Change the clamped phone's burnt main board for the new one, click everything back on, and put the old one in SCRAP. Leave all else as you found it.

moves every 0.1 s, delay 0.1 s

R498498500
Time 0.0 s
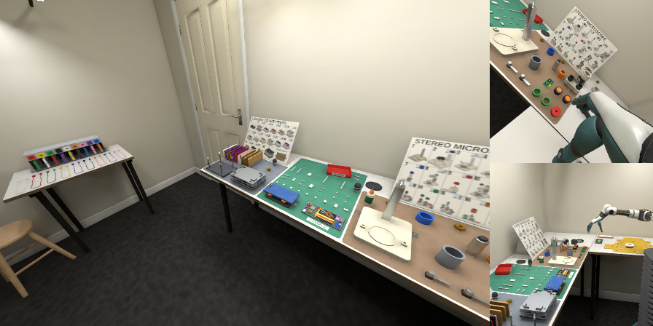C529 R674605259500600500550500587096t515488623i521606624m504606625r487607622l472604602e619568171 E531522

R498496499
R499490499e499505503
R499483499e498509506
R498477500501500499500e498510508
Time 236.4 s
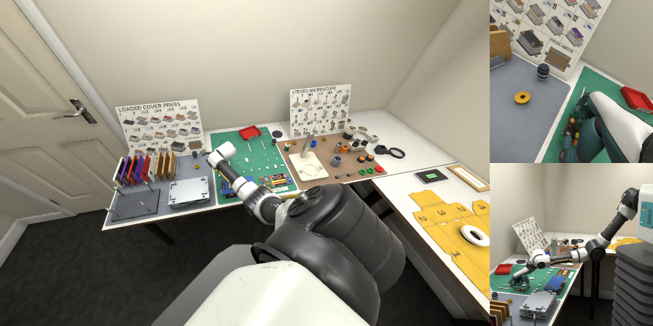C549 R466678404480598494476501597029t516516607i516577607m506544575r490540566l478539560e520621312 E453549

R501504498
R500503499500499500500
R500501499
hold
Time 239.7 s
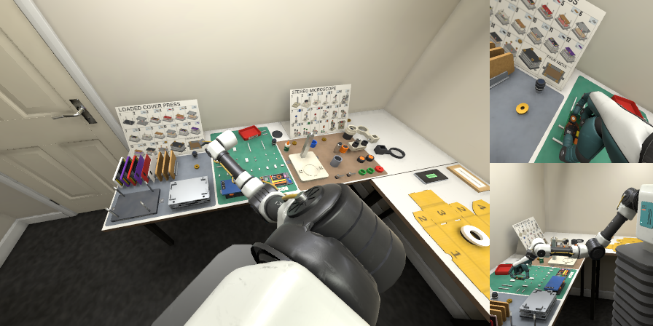C549 R468660404480598494476501597025t516519607i517574607m506545563r490542556l478541551e525621314 E453549

R550485509500517500500
R555495510500519500500
R556497510500519500500
R556498510500519500500
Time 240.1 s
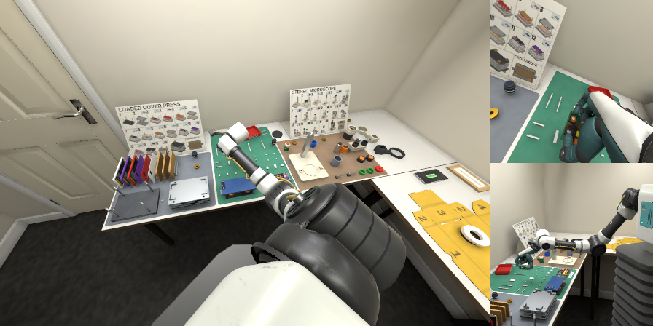C549 R486653408479598499497501600025t516519607i517574607m506545563r490542556l478541551e539619316 E453549

R555497509500519500500
R555497510500519500500
R555497510500519500500
R556498510500519499500
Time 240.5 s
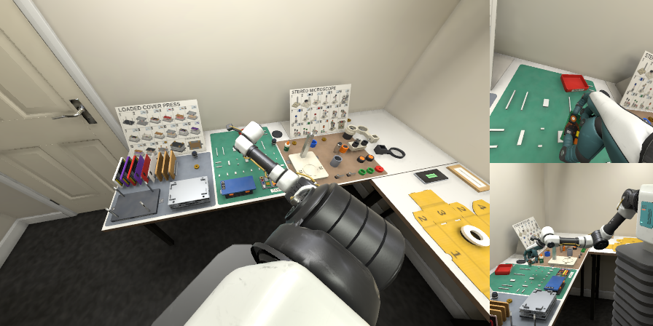C549 R508652413479598504523501597025t516519607i517574607m506545563r490542556l478541551e556615318 E453549

R556497510500519499500
R556497510500519500500
R554497510500519500500
R552498510500518500500
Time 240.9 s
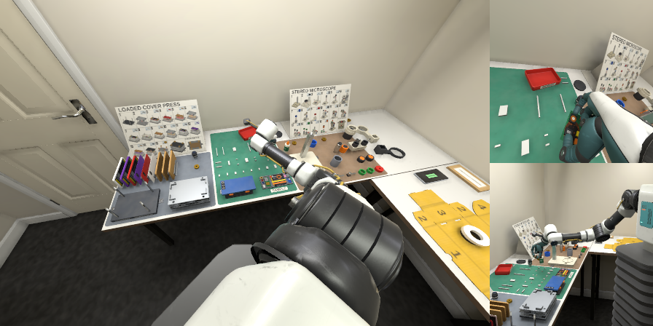C549 R531652418481598509548501588025t516519607i517574607m506545563r490542556l478541551e569606320 E453549

R548498509500517499500
R539497507500513499500
R529497504500510500500
R516497502
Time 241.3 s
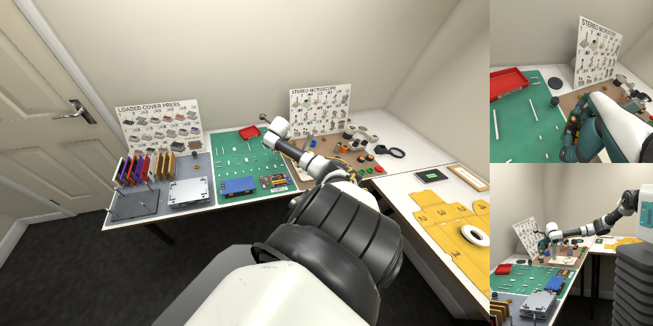C549 R550652422484598513567501575025t516519607i517574607m506545563r490542556l478541551e575599322 E453549

hold
R500498499500501499500
Rt500507498i500494499r500501499
hold
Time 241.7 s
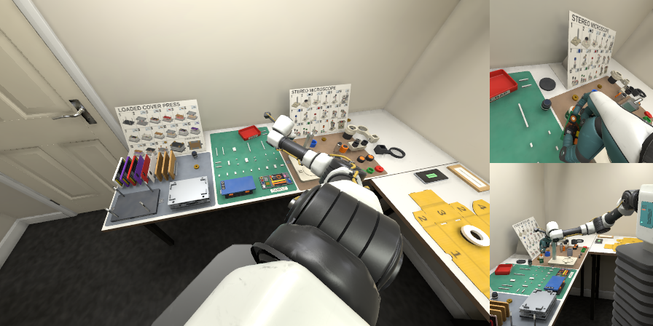C549 R554652423484598514570501571025t516519607i517574607m506545563r490542556l478541551e576598322 E453549

hold
hold
hold
R499498499
hold
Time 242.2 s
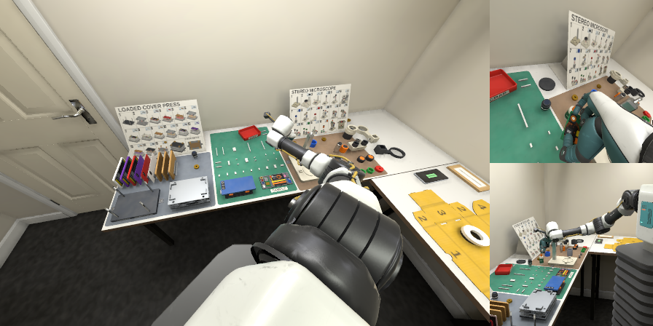C549 R554652423485598514570501571025t516519607i516574608m506545563r490543556l478541551e576598322 E453549

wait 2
B501495505
B503486513
R500500501 B506476522
B509467530
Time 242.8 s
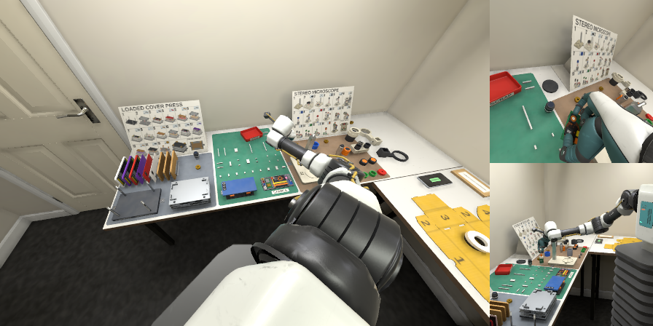C549 R555651424485598514570500571025t516519607i516574608m506545563r490543556l478541551e577598323 E453549

B511459537
B512454542
B512453544
B513452545
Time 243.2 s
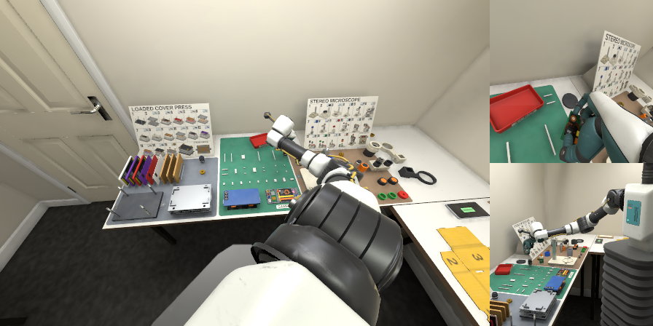C549 R554652423484598514571501571025t516519607i516574608m506545563r490543556l478541551e575598322 E453549

B513454543
B511458540
B509464534
B508471528
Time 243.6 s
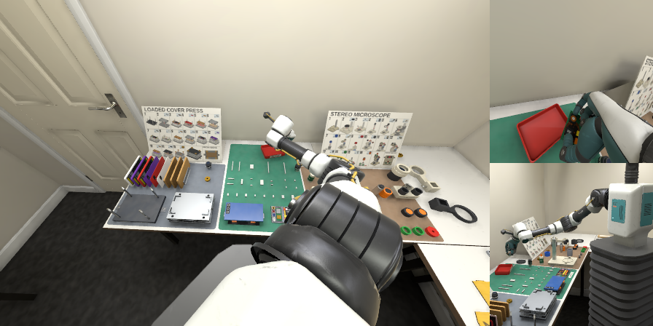C549 R553652422485598514570501571025t516519607i516574608m506545563r490543556l478541551e575598318 E453549

B505479519
B502490510
hold
hold
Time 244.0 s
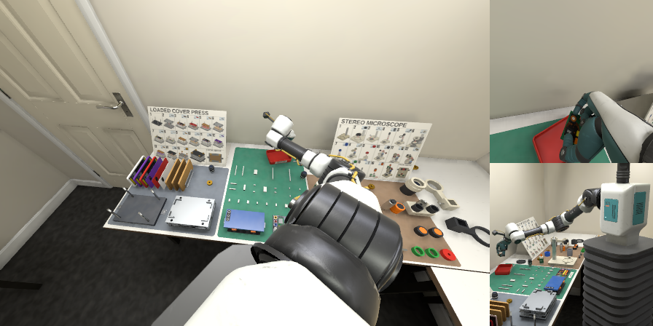C550 R553652422485598514570501571025t516519607i516574608m506545563r490543556l478541551e575598320 E453549

hold
hold
hold
hold
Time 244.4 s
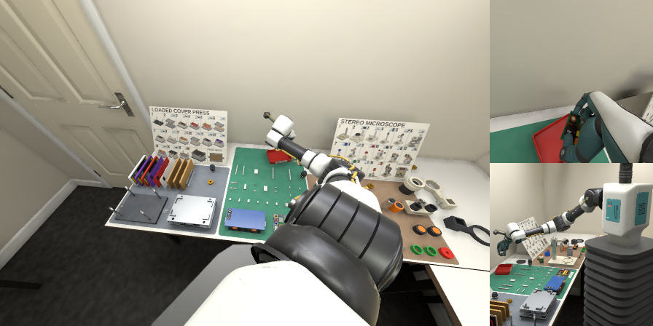C549 R554652423485598514570501571025t516519607i516574608m506545563r490543556l478541551e576598323 E453549

hold
hold
hold
hold
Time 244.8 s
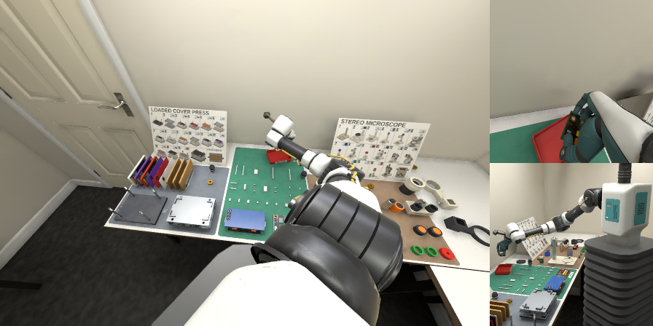C549 R554652423485598514570501571025t516519607i516574608m506545563r490543556l478541551e575598322 E453549

R500500499
R500506499
R500515498
R501526497
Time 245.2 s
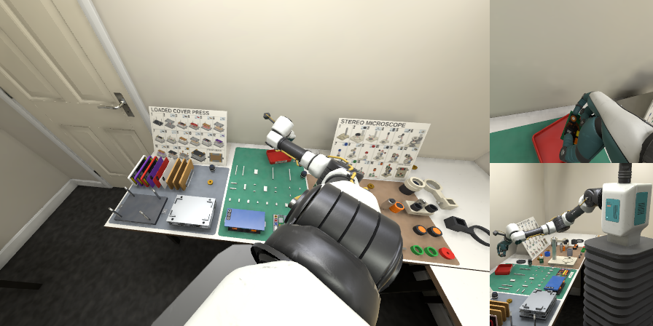C549 R554655423485598514570501571025t516519607i516574608m506545563r490543556l478541551e574600322 E453549

R502534496
R502538495
R501536496
R501529497501501500500
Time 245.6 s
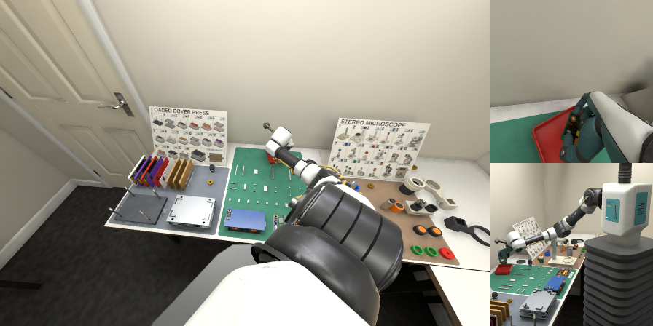C549 R555670421485598514570501571025t516519607i516574608m506545563r490543556l478541551e567608319 E453549

R500522498
R500515498
R499511498
hold
